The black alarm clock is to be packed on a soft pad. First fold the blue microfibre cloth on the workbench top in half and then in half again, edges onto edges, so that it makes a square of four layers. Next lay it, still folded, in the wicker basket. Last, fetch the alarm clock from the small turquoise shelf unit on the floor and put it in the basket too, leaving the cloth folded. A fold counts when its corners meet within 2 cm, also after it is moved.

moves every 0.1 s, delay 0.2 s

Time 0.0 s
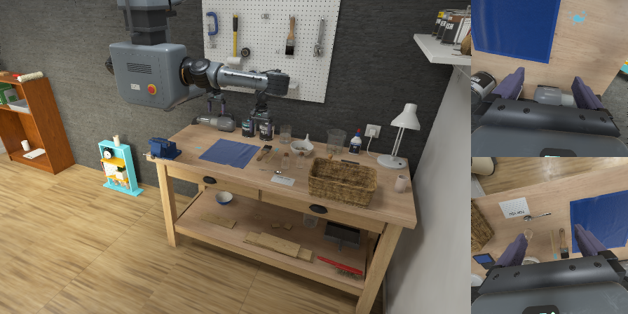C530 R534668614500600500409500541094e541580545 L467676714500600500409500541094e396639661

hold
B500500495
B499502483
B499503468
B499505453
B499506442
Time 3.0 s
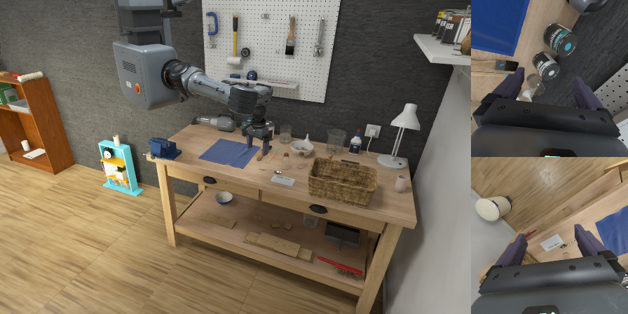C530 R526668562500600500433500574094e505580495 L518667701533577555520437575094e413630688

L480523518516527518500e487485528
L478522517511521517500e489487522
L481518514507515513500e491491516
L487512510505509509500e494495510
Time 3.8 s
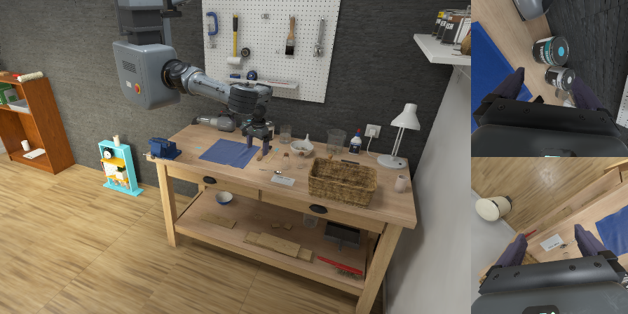C530 R526668562500600500433500574094e505580495 L506680711537572559571437531094e406622703

hold
hold
R499500500501499501500
R497501501501498501500
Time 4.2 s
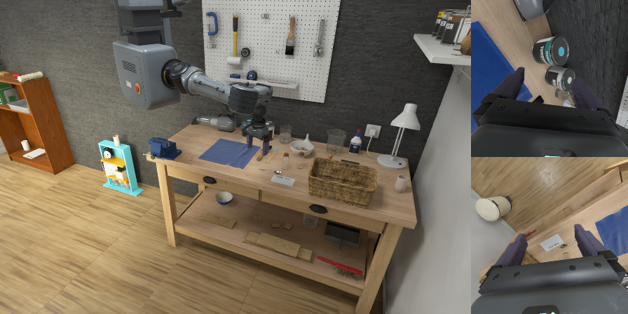C530 R526668562500600500433500574094e505580495 L506680711537572559571437532094e406622703

R496503501502496502500
R494504502503495503500
R492504503504494503500e494509497
R490505506505492504500e494511496
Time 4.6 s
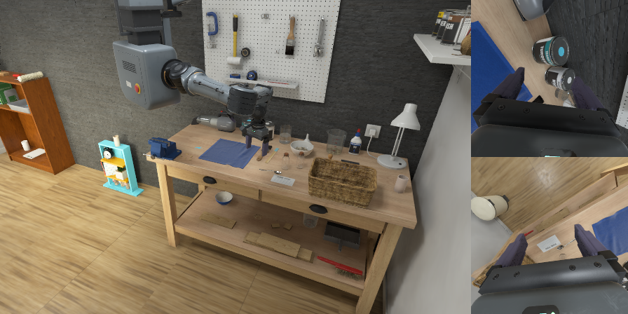C530 R524669562497600503429496570094e504581494 L506680711537572559571437532094e406622703

R488506509506490505500e495512497
R486507510507489505500e494515497
R484507514508488505500e495515498
R482506518509487505500e496517500
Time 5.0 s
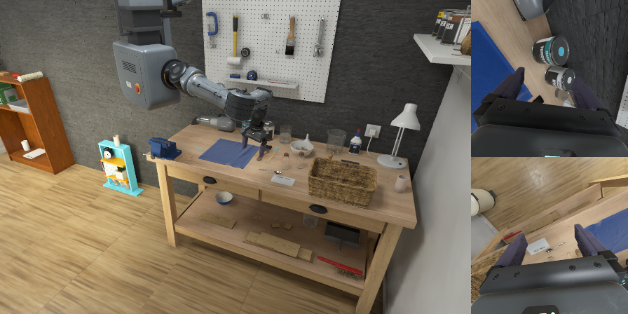C530 R519671565490599510421486560094e502584492 L506680711537572559571437532094e406622703

R481505521511485505500e496519501
R480505524512484505500e497521503
R479504527512484505500e500520506
R479502529513484504500e501519508
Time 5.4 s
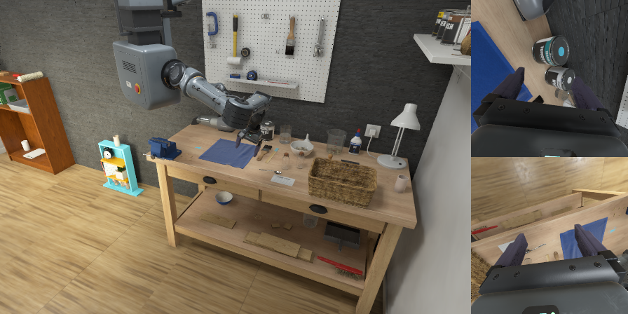C530 R510674575478595522411471536094e500594493 L506680711537572559571437532094e406622703

R479501530513483504500e501519507
R479500529513483503500e503519510
R480498528513484502500e504516511
R481497526512485502500e504513511
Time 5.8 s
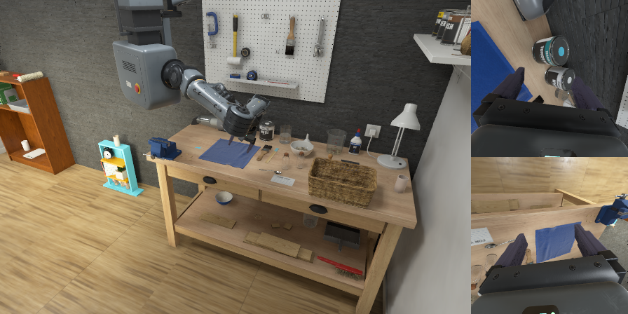C530 R501674588465588533408462505094e501603497 L506680711537572559571437532094e406622703

R484496524511487501500e505511511
R486496520509488500500e505510511
R487496516507490500500e504508509
R490497513506493501500e503505507
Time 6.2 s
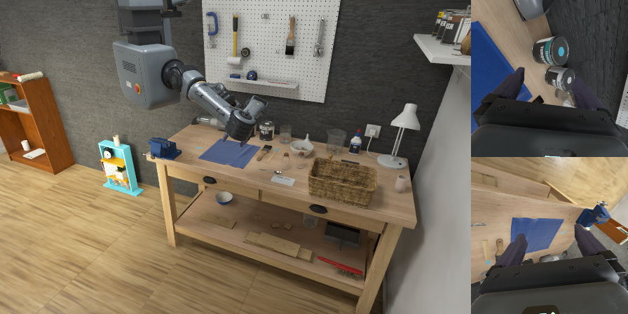C530 R494673597457582538410461482094e503607500 L506680712537572559571437532094e406622703

R493498509505495501500e502504505
R496499505503497500500e501502503
hold
hold
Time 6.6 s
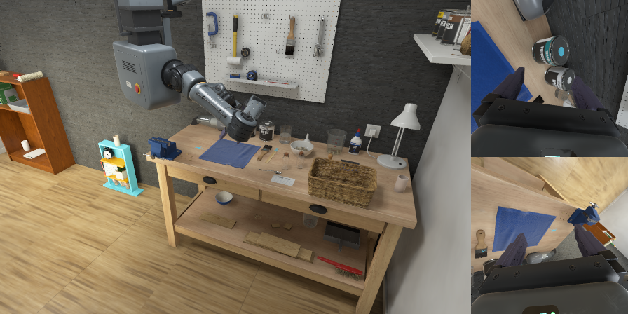C530 R490672602452578540413463469094e504610504 L506680711537572559571437532094e406622703

hold
R492498508502489497460e509506515 L495498501498505503460
R483498517504478493460e517512530 L489497502496509507460
R480498522505474492460e519512537 L486496505496510508460
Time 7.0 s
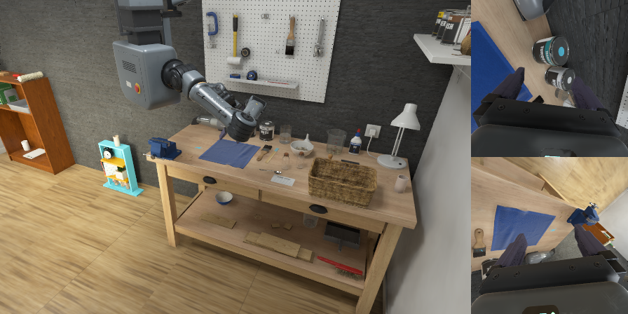C530 R489672602452578539413464467094e504610504 L506680711537572558572438531094e406622703

R481498520505474492500e519509540 L487497503496510507500
R482498519504475492460e518506541 L488497502496510507500
R482498520504475491460e517504543 L487496503495510508460
R481498521505475492473e517499545 L487496503495510508460
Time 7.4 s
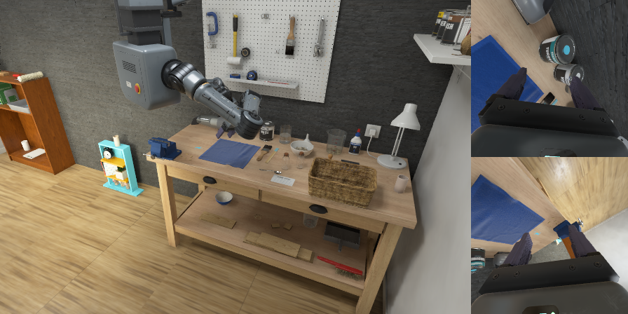C530 R481671612449582526429477433066e512614519 L501678712537580548582448523079e401623706

R481498520505475492500e517493546 L487496503496510508500
R482497519505475492500e516487546 L487496502496510508500
R483497520505474492500e513486549 L487495503496510508500
R483498521505474492500e510485551 L487495503496510508500e499488508
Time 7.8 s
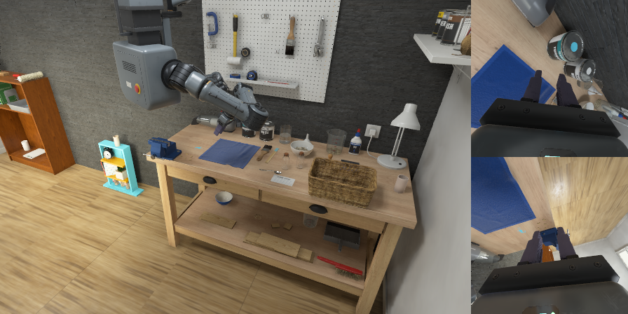C530 R472670620452587513458491410032e520614539 L495676714533587536591460512032e399622708

R482498521504475492500e506484552 L486495503495510508500e499483511
R483497520504475492500e503481551 L487495503495510508500e499481512
R483497521505475492500e500477551 L487495503496510507500e499476515
R483497521505475492500e497473551 L487494502496510507500e499471516
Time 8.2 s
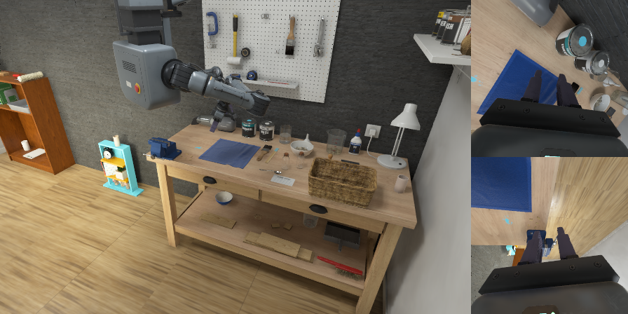C530 R464669631462592501501501400032e524605567 L488674715527593524596473498032e398615713

R483496521505475492500e493469551 L486493503495510508500e500470514
R484496522505475492500e489466550 L486493503495510508500e501471511
R483496522505475492500e485464549 L485493503496510508500e500473509
R483496522505475492500e480462547 L485492503496510508500e500473508
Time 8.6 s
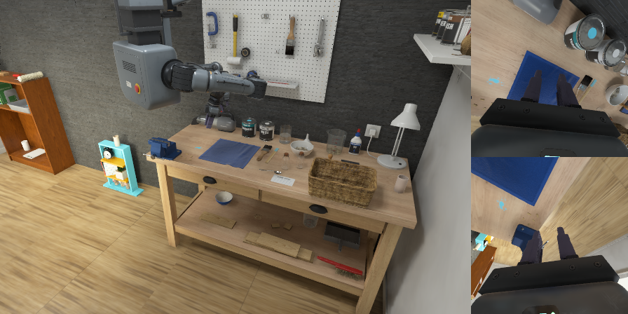C530 R456668640475597495540506408032e521592589 L482671716519597514597483484032e398602719

R484496522505475492500e476461544 L486492503495510508500e502474506
R484495522505475492500e471460541 L487491503495510508500e503475504
R483495522505475492500e467460538 L486491503496510507500e503475504
R483495523505474492500e464464533 L485491503496510507500e504475502
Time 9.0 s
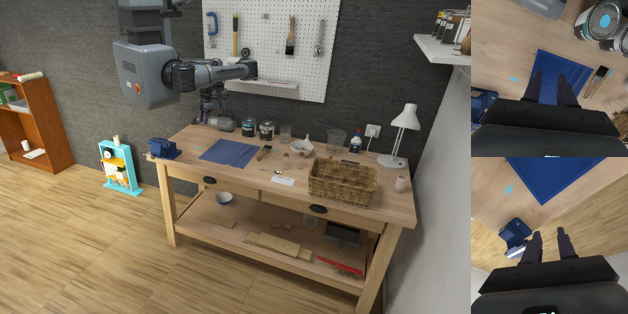C530 R449666650489599496572505431032e510574609 L476668718509599506595493470032e399591722

R484495521504476493500e468476527 L486491503496509507500e504477502
R491497513503486496500 L492494502497506504500e504486501
R497499504 L498498500499502502500
hold
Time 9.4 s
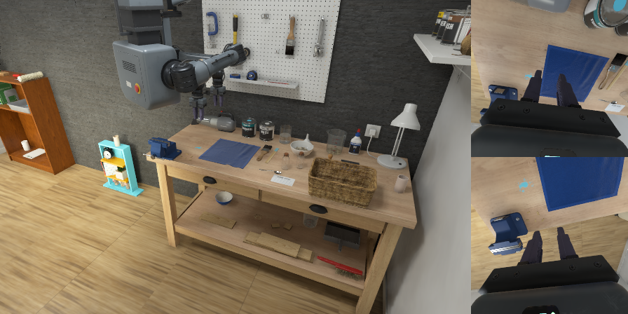C530 R443664659500600500591500458032e498564621 L470664719500600500591500458032e399581723

R500499500500500500500
R500501500e499499501 Le499501500
R500504500e499502501 L500503500
R500508500e500508500 L500508500e499508500
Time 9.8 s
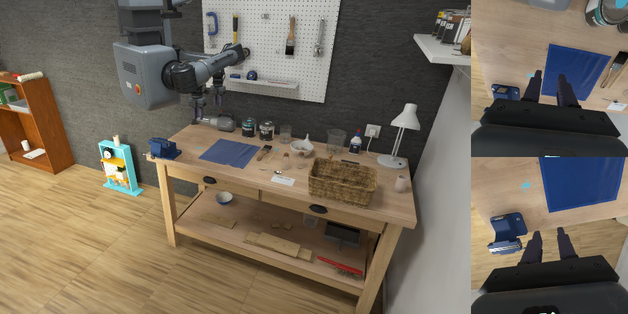C530 R443664658500600500591500459032e498564620 L470664719500600500591500458032e400581722

R500513500e500514500 L500514500e499514500
R500518500e500518500 L500519500e499519500
R500522500e500522500 L500523500e500522500
R500527500e500526501 L499527500e500525500
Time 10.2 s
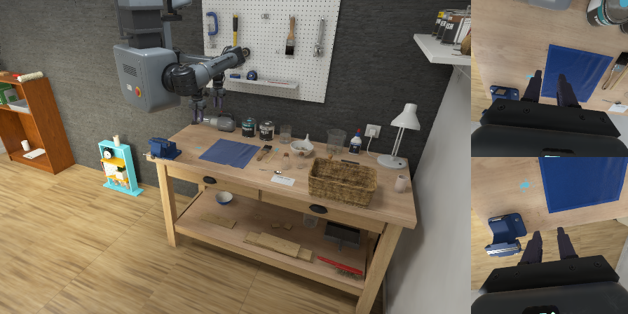C530 R443670659500600500591500458032e497569621 L470670719500600500591500458032e400587722

R500526500e500524501 L500525500e500523500
R500522500e500521500 L501522500e500521500
R500521500e500521500 L501521500e499522500
R500521500e500522500 L500522500e499522500
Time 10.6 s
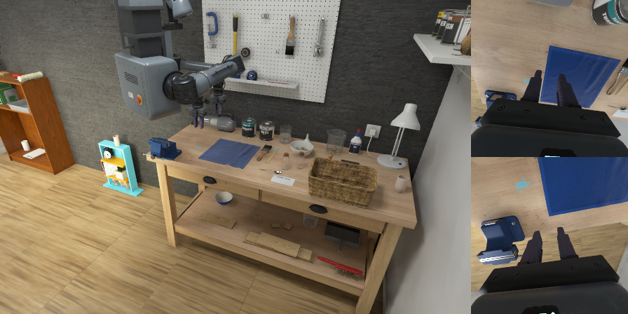C530 R443680659500600500591500458032e497578621 L470680719500600500591500458032e400595722

R500521500e500522500 L499521500e499521500
R500520500e500520500 L500519500e499519500
R500520500e500519500 L500519500e500520500
R500518500e500519500 L500518500e500519500
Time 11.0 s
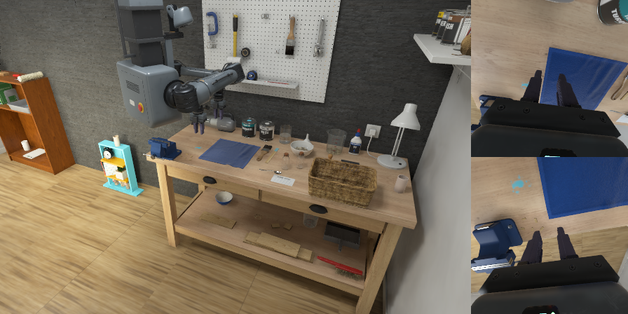C530 R443690659500600500591500458032e497589621 L470691719500600500591500458032e400607722

R500518500e500519500 L500519500e500518500
R500519500e500519500 L500519500e500519500
R500519500e500518500 L500518500e500519500
R500517500e500517500 L500517500e499518500
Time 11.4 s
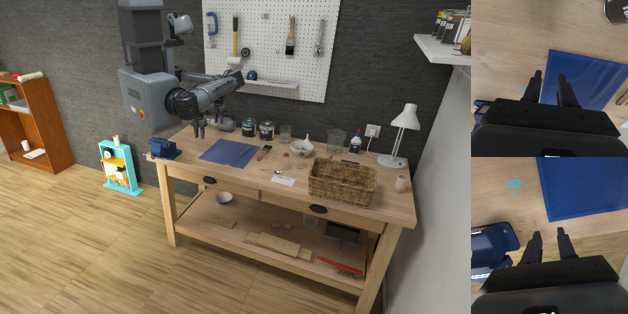C530 R443698659500600500591500458032e497596621 L470698719500600500591500458032e400613722

R501517500e500517500 L500518500e500517500
R500517500e500517500 L500517500e500516500
R500518500e500518500 L500517500e500517500
R500516500e500517499 L500515500e499517501
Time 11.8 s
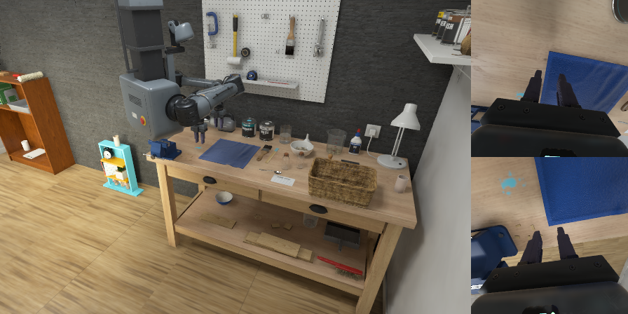C530 R443707659500600500591500458032e497606621 L470707719500600500591500458032e400623722

R500511500e501513499 L500511500e499515501
R500505500e500506499 L500505500
Re499500500
R500500500
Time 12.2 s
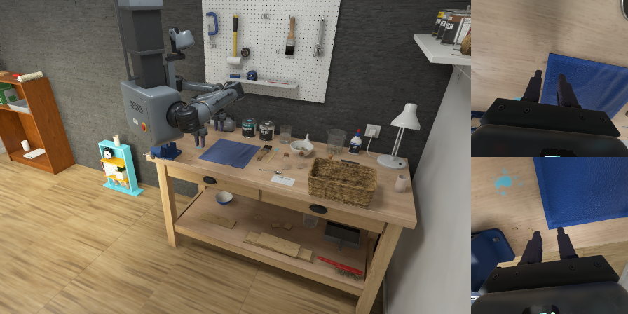C530 R443712658500600500591500458032e497611621 L470712719500600500591500458032e400629722

hold
L500502500
R500501500
R500511500 L501511501e502500499
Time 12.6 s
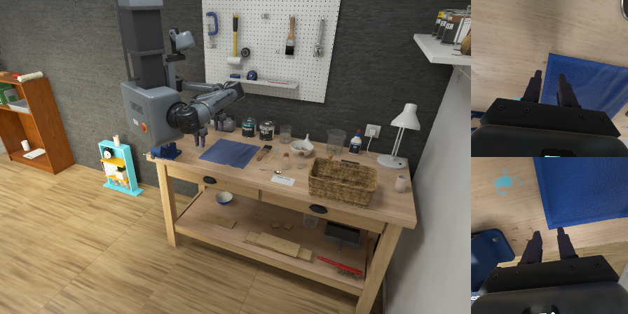C530 R443712658500600500591500458032e497611621 L470712719500600500591500458032e400629722

R500525500 L502525503e503499497
R499531500 L502532504e507499496
R499530501 L502531504500500499500e508499497
R499525500500501500500 L501525503e505501497
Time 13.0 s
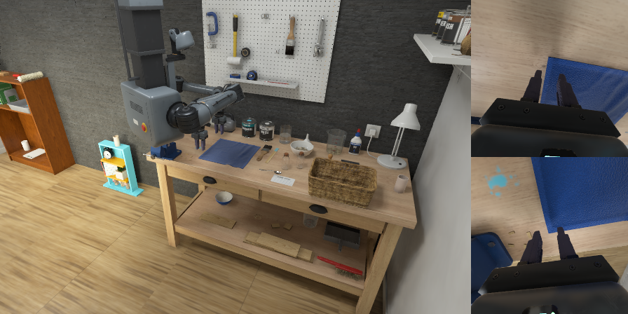C530 R443719658500600500591500458032e497614622 L471719720499600500591500458032e401629722

R500518500 L500517502
R501515501 L500515501
R500513500500500500492 L500513500500500500492
R499507499 L500508500
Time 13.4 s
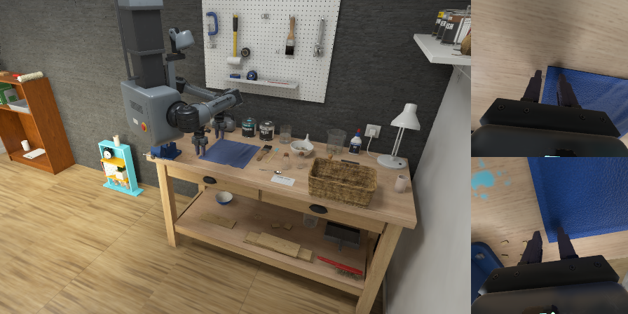C530 R443730659500600500591500458032e495622624 L471730721500600500591500458032e404631720

R500502500500500500484 L500503500500501500484
hold
R499503500500500500469 L499504500500500500471
R498503500 L497503500
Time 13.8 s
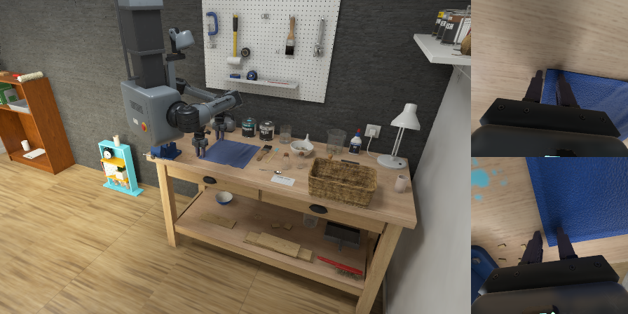C530 R443731659501600500591499458017e495623624 L472731721501600499590499457016e404632720

R497502499
hold
R498502499
hold
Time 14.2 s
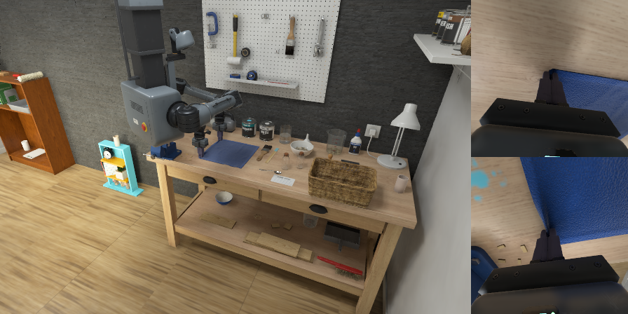C530 R443731659501600500591499458004e494623624 L472731721501600499591498458004e404632720

hold
R503487497 L502488498
R509473494 L508473495
R516467493 L517466493e513476494
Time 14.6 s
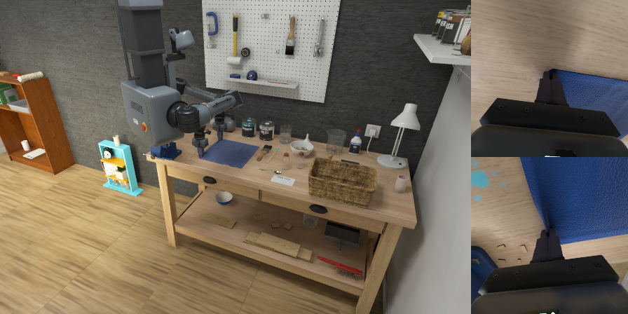C530 R443729658501600500591499458004e496622623 L472729721501600499591499458004e404631720

R521468492 L520468492
R523470490 L523470490e521474486
R523473490 L523473489e522474483
R515484493 L516483493e514487489
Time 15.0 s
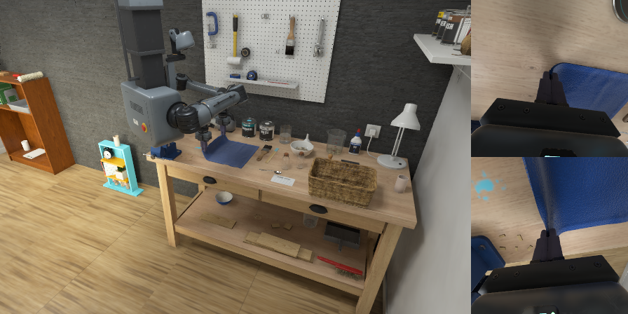C530 R452715655500600500591500458004e504612615 L480715717501600499591499458004e411620716

hold
R498500501
hold
hold
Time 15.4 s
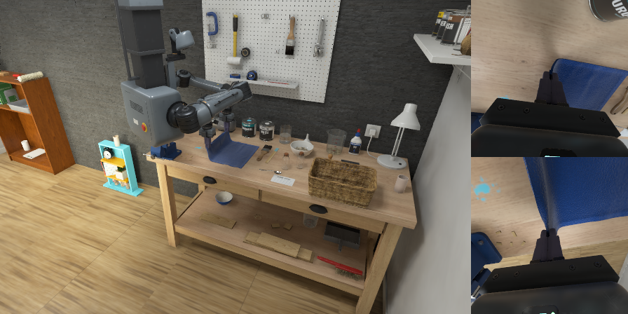C530 R455710653500600500591500458004e506608612 L484711715501600499591499458004e414617713

hold
B500499500
B504492500
B510480500
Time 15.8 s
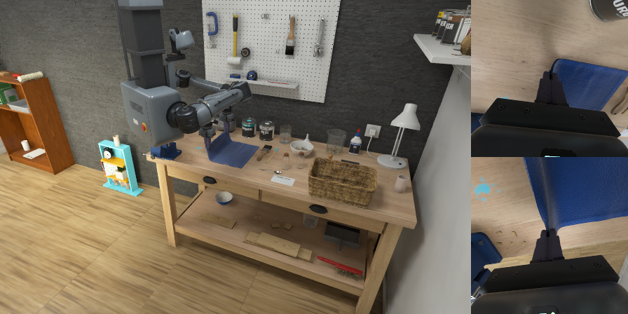C530 R456710653500600500591499458004e506608612 L484711715501600499591499458004e414617713

B516467500
B520456500
L502500499501500501500 B523450500
B523449500
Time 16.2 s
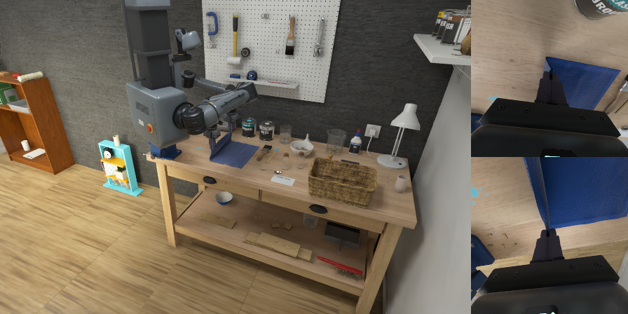C530 R469710648500600500591499458004e520608606 L498711710501600499591499458004e428617708

B521453500
B517461500
B512472500
B506486500
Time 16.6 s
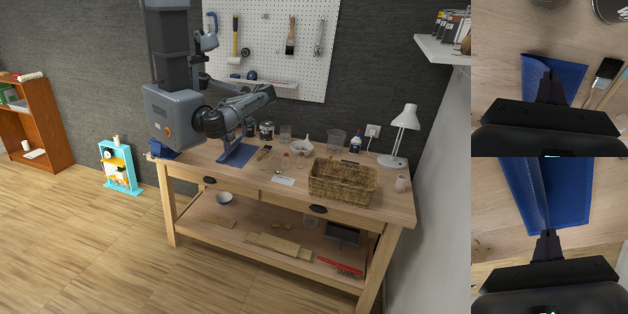C530 R491710638501600500591499458004e541608597 L519711700500600500591500458004e449617698

hold
L497500502
hold
hold
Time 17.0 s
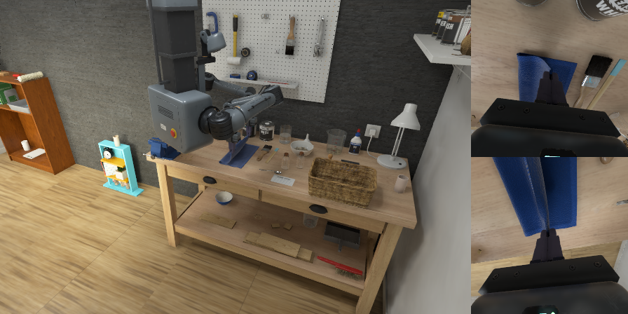C530 R494710637500600500591500458004e545608595 L522711699500600500591500458004e453617696

hold
hold
R501502499 L501502500
R509511496 L510511496
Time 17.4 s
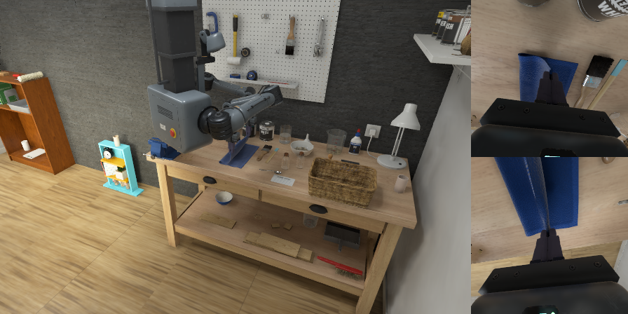C530 R493710637500600500591499458004e544608596 L522711699500600500591500458004e453617696

R518521492 L518521492
R521525490 L521524490
R519524490 L519523492
R516522493 L516522494
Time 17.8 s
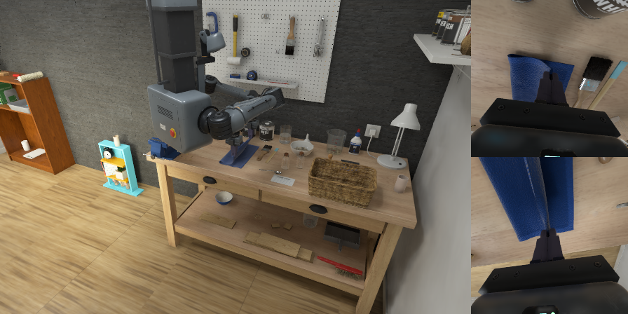C530 R498717634500600499591499458004e546611594 L527717697500600500591500458004e457621693

R514520494501500500514 L513520495500500500514
R510515495 L510515496
R507510497 L507511497
R503506499 L504506499
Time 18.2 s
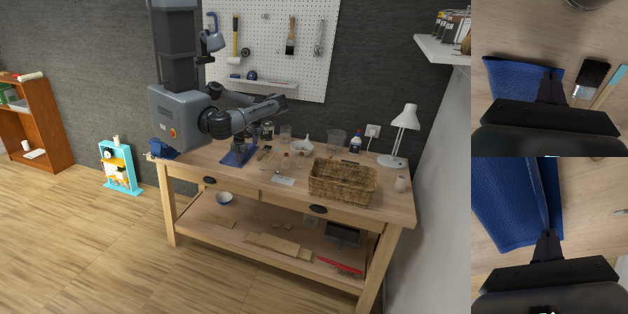C530 R506727631500600500591500458004e551618589 L535727693500600500591500458004e467630682

hold
hold
hold
hold
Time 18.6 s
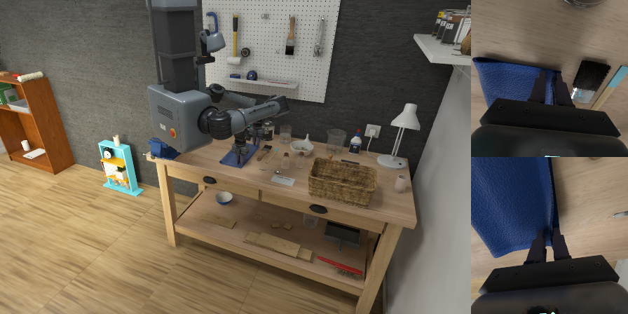C530 R507728631500600500591500458018e552619588 L536728693500600500591500458018e468631680

hold
hold
hold
R500500501
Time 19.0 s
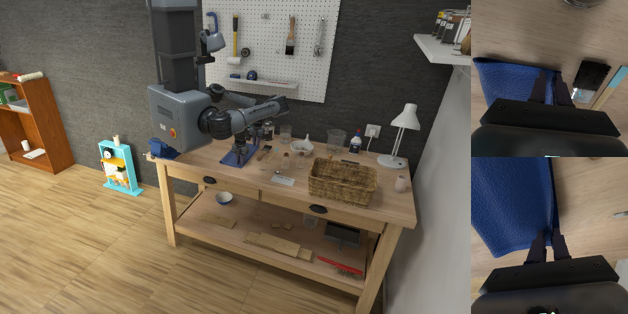C530 R506728631500600500591500458018e552619588 L536728693500600500591500458018e468631680

hold
hold
hold
R500499500500500500540 L500499500500500500540
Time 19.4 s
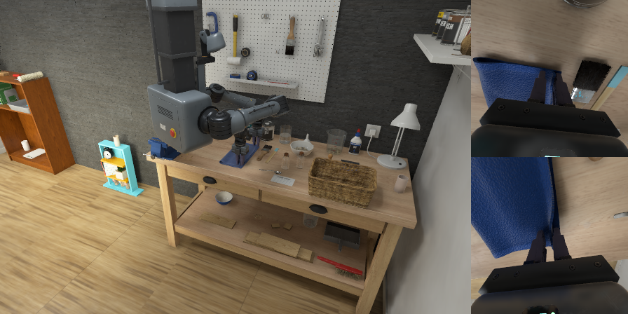C530 R506728631500600500591500458018e552619588 L536728693500600500591500458018e468631680

R500498500499500500540 L500499500500500499540
R505497498498500497540 L505498498499500497540
R509496496498500494540 L509496496497500494540
R512495494497500493540 L512495495497500493540
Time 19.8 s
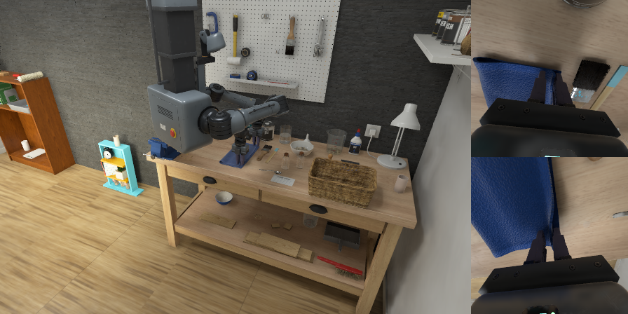C530 R507727631502600499591498458018e551618589 L536728693502600499591498458018e467630682

R511493495497500493540 L511492496497500493536
R509484497498500495540 L509483495498500495500
R506475498499501498500e500479496 L503475496499498498479
R503475498500508500488 L493476490499492500500
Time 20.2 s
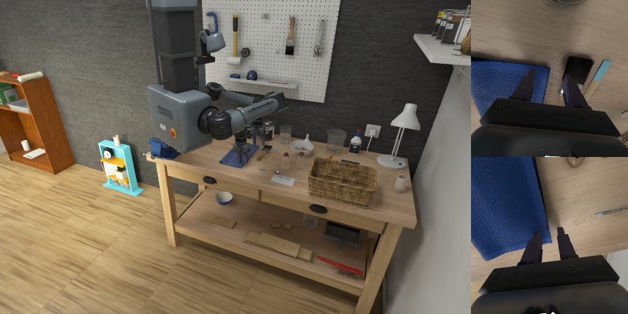C530 R512723629511599495590488458046e549614591 L541723691511599495590488458058e464628686

R500483499501515501500 L482483484499485501500
R496491500501520501500 L471491477498479502500
R495496499501524502500 L465496472498475502500
R495498500502527502500 L463498471498474502500e477502519
